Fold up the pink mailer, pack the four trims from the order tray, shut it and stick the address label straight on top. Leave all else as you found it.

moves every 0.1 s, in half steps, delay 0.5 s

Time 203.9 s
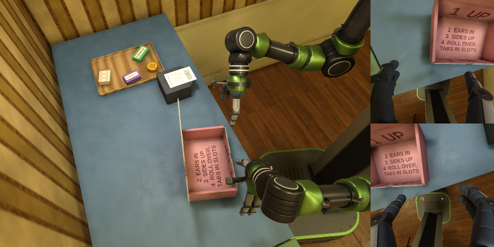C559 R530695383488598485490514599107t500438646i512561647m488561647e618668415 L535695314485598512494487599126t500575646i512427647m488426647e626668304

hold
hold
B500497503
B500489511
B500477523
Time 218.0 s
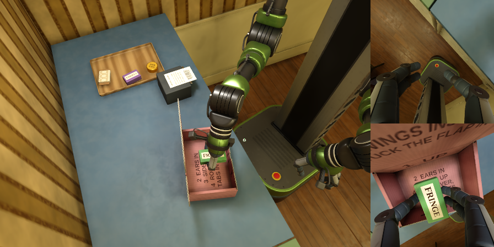C559 R513704338487599507510494599041t500468645i512524646m488529647e560659428 L588696321507600496413508548046t500532646i512469647m488469647e646667382

R500526502
hold
hold
hold
hold
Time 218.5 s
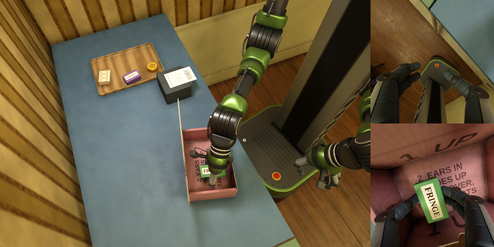C559 R513721336487599507510494599041t500468645i512524646m488529647e560659427 L588696321507600496413508548046t500532646i512469647m488469647e646667382

hold
R501498504
hold
hold
R499498504
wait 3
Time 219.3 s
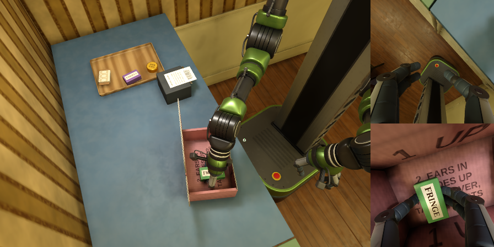C559 R513723336487599507510495599041t500468645i512524646m488529647e560659427 L588696321507600496413508548046t500532645i512469647m488469647e646667382

R502500502t500504499i500496499m500496499
Rt500501500i500499500m500499500
R502502502t500498500i500502500m500502500
R500494500t500498500i500503500m500503500
R500466500t500496500i500504500m500504500
R500432502t500493500i500510500m500506500
R502400502t500495500i500510500
